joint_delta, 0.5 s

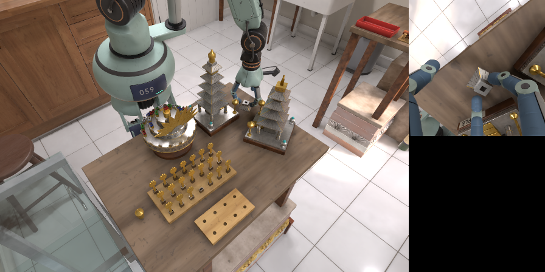R joints -39 36 116 -8 21 102, 311 286 29, -2 3 -100, 55 -84 -4, 68, tips 0 -70 147, 24 14 147, -24 14 147. Torso joints 272. Base. Camera 856 -201 655, -57 31 -76, 51 86 -3

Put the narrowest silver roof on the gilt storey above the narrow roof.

R500501499500501500493t500500500i494497501m506497501
